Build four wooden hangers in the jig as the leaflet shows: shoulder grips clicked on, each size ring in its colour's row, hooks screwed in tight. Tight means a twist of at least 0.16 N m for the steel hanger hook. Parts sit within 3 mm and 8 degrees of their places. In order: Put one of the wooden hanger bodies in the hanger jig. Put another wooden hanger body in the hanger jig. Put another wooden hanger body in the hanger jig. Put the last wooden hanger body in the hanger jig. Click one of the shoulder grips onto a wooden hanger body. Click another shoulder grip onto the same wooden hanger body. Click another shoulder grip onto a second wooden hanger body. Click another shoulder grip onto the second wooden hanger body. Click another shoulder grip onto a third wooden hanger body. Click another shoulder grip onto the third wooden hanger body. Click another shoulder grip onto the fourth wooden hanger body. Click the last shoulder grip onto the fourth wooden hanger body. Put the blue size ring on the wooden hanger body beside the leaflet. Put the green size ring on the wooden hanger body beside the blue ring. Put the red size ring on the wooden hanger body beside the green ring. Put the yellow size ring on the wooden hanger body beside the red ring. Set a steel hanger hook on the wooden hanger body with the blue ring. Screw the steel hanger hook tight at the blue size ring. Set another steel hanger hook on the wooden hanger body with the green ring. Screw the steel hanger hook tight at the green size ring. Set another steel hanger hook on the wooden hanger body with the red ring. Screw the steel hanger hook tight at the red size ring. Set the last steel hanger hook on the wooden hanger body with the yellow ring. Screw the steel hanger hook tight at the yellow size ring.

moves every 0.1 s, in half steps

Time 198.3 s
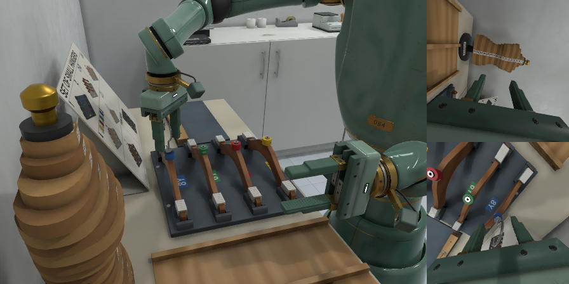C529 R472592412500600500469500405055e498527479 L523575345404500473500400501052e641569330

R500500500500392500500
R501500502500392500500
R503498501500392500500
R500498500500392500500
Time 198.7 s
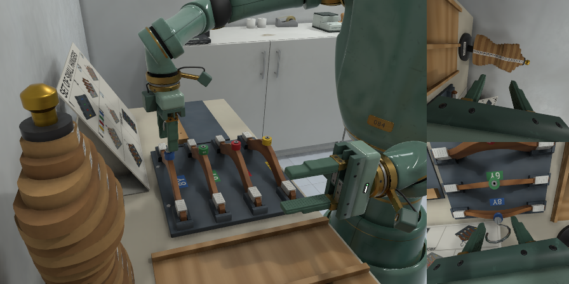C529 R472592412500600500549500413055e498531479 L523575345404500473500400501052e641569330

R500500500500392500500e502506499
R500500500500390500460
R500498500500390500460
R502500499500398500460
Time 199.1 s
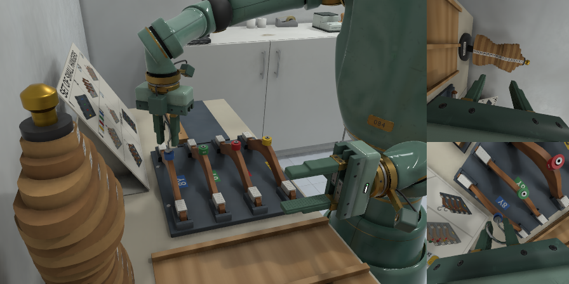C529 R472592412500600500598500478014e499533479 L523575345404500473500400501052e641569330

R502500499500438500477
hold
hold
R501498502
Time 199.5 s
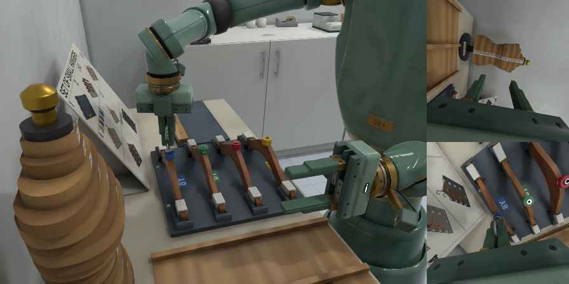C529 R472592411500600500600500496003e499534478 L523575345404500473500400501052e641569330

hold
hold
hold
R500498500500548500500
R500500500500596500500
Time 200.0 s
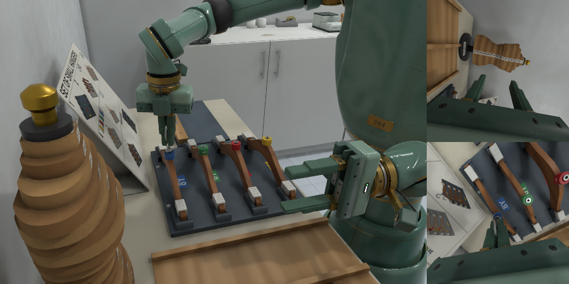C529 R472592412500600500598500481003e499534478 L523575345404500473500400501052e641569330

R500500500498614501500
R503500501499616503500
R502500499500614500500
R500500500500614500500
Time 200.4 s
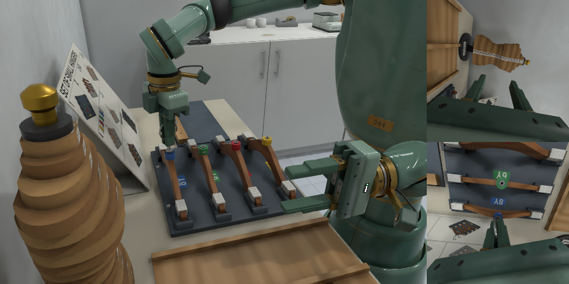C529 R472592412500600500548500412003e498531479 L523575345404500473500400501052e641569330

R500500500500614500500e496480500
R502500499500616500500
R502500499500616500500
R502500499500616500500
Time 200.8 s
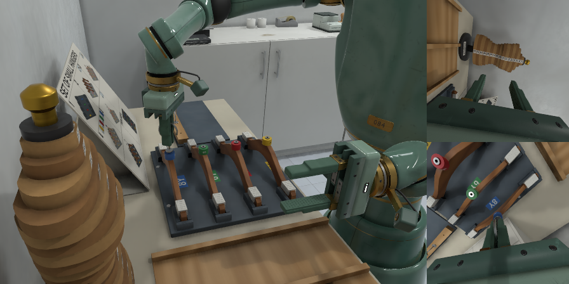C529 R472592412500600500463500407003e498528479 L523575346404500473500400501052e641569330

R502500499500614500500
R502500499500612500500
R501500497500614500500
R501500497500616500500e498480490
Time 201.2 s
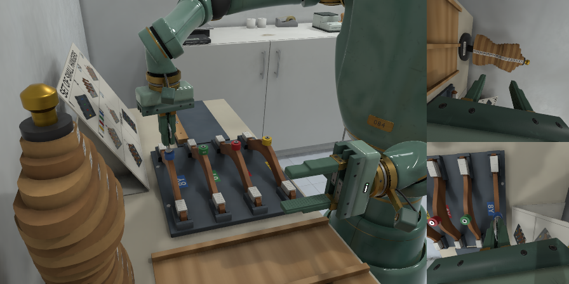C529 R472592412500600499405500468003e497525479 L523575345404500473500400501052e641569330

R501500497501616502500
R501500497501614502500
R501502497500614500500
R499502498500614500500
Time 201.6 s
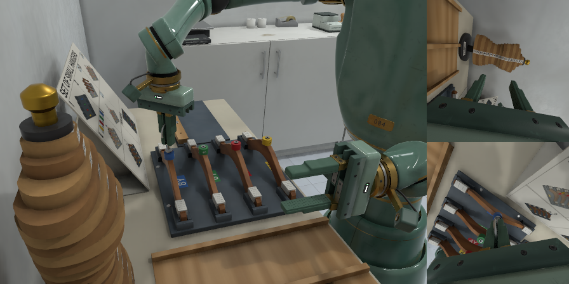C529 R472592412500600500416500554003e497521478 L523575345404500473500400501052e641569330

R499500498501614502500
R501500497501616502500e498478492
R500500500501614502500
R500500500501614502500
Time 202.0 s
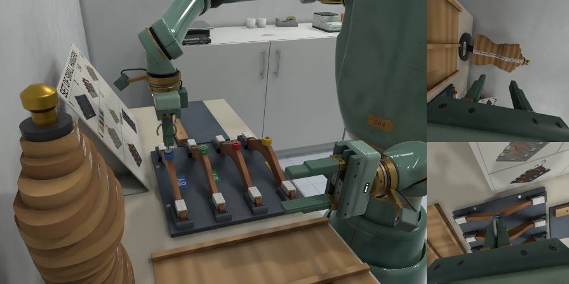C529 R472592412500600500477500597003e497517477 L523575345404500473500400501052e641569330

R500500500501614502500
R500500500501614502500
R498500501501616502500
R499500503501606502500
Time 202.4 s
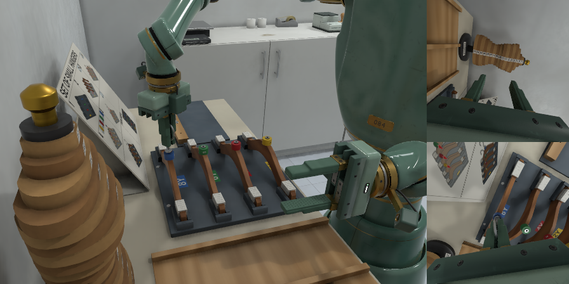C529 R472592411500600500568500573003e497514475 L523575345404500473500400501052e641569330

R499500503501566502500
hold
R501500502500504500500
hold
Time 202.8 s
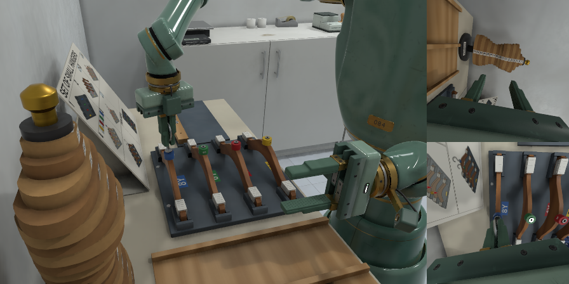C529 R472592412500600500587500550003e497512475 L523575345404500473500400501052e641569330

hold
R500500500500494500540
R500500500500484500540e501496497
R500498500500464500538
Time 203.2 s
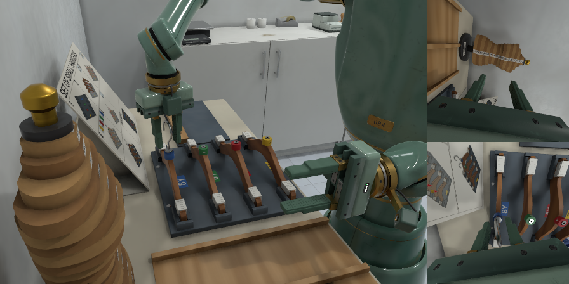C529 R472592412500600500584500554043e497512475 L523575345404500473500400501052e641569330

R502498499500442500500
R503500501500418500500
R501500502500400500500
R500498500500392500500
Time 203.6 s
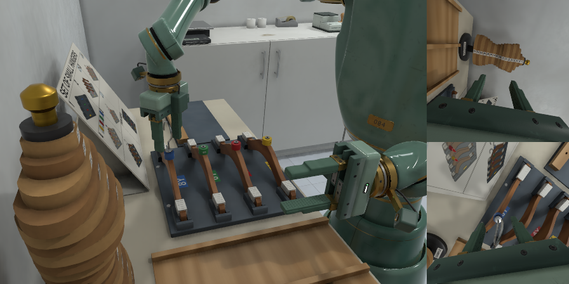C529 R472592412500600500539500592056e497515476 L523575345404500473500400501052e641569330

R500500500500392500500
R500500500500392500500
R501500502500390500500
R503500501502392499500e501510502
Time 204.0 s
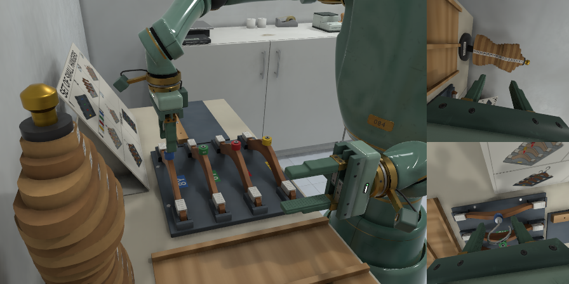C529 R472592412499600500457500590056e497519477 L523575345404500473500400501052e641569330

R502498499502392499500
R500498500500390500500
R500500500500390500500
R501500502500390500500
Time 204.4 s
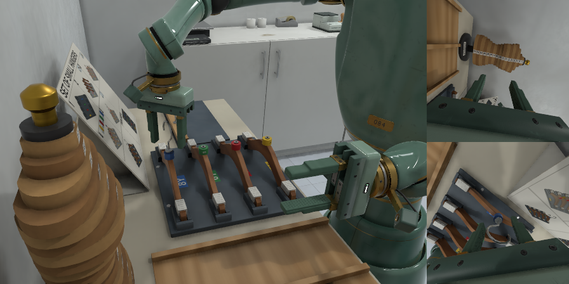C529 R472592412500600500404500529056e497522478 L523575345404500473500400501052e641569330

R500498500500390500500
R500500500500390500500
R500500500500390500500
R502500499500392500500e501506502
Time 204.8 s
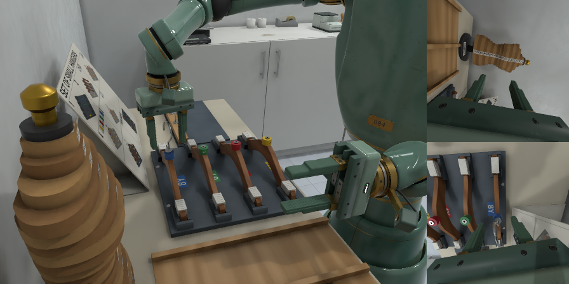C529 R472592412500600500415500448056e497526479 L523575345404500473500400501052e641569330

R500498500500392500500
R501498502500390500500
R501500502500392500500
R500498500501392502500
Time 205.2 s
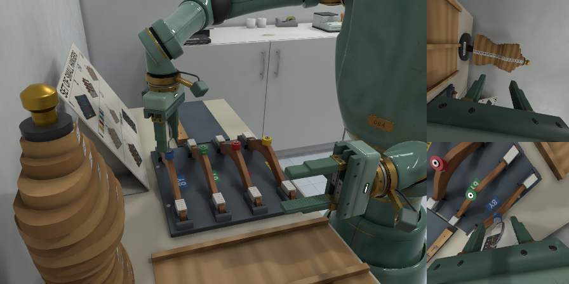C529 R472592412500600500482500402056e498529479 L523575345404500473500400501052e641569330

R502500499500390500500
R502500499500392500500
R501500502500390500500
R500498500500392500500
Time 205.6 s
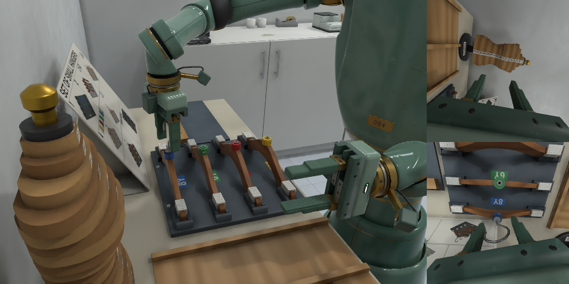C529 R472592412500600500561500421056e498532479 L523575345404500473500400501052e641569330

R500500500500390500460
R502498499500390500460e502506499
R503498501500400500460
R501498502500438500476
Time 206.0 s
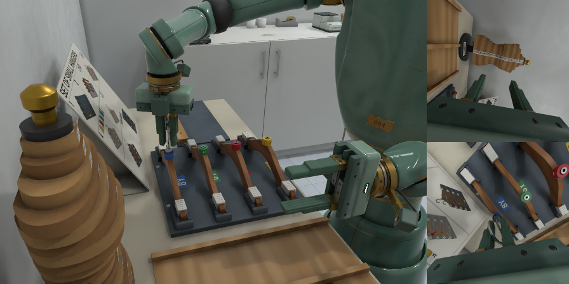C529 R472592411500600500600500491014e499534479 L523575345404500473500400501052e641569330

hold
R500500500500498500500
hold
hold
hold
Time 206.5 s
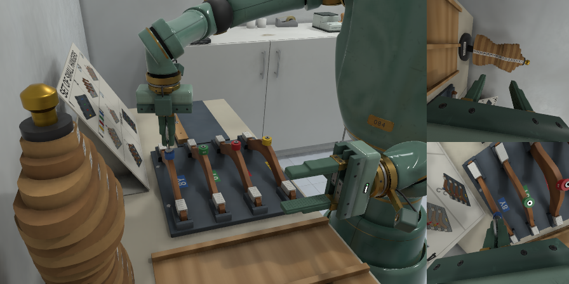C529 R472592411500600500600500500003e499534478 L523575345404500473500400501052e641569330

R501500502500548500500
R501500502500598500500
R501502502500614500500
R501502502500614500500
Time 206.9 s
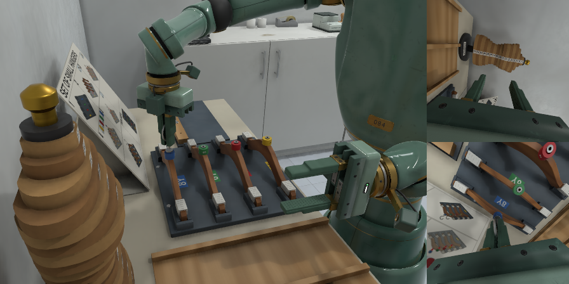C529 R472592412500600500583500444003e499533479 L523575345404500473500400501052e641569330

R503502501500614500500
R502502499500616500500
R502502499500616500500e497482497
R502502499500618500500
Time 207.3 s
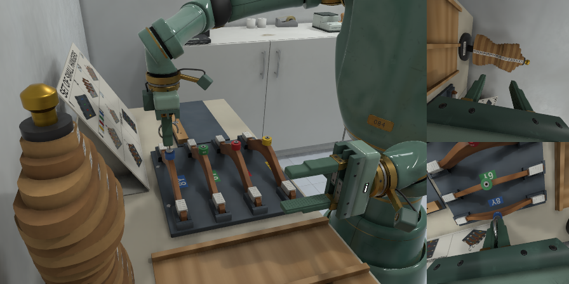C529 R472592412499600500510500401003e498530479 L523575346404500473500400501052e641569330

R502502499500616500500
R502502499500614500500
R503502497502616499500
R503502497502614499500
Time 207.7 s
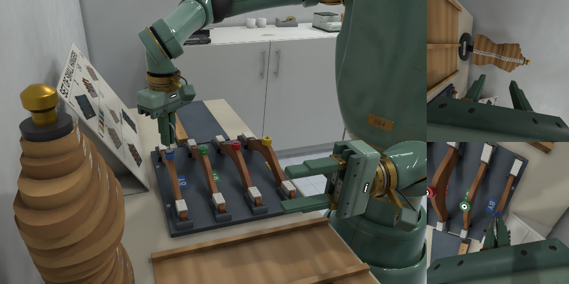C529 R472592412500600500429500430003e498527479 L523575346404500473500400501052e641569330

R503502497500614500500e497482493
R503502497500610500500
R502502495501582502500
R502502495501554502500
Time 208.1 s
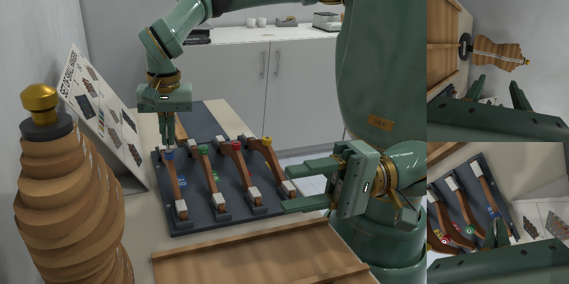C529 R472592412500600500400500500003e497523479 L523575346404500473500400501052e641569330

R500502496501540502500
R500502496500538500500
R500502496501538502500
R500502496501542502500
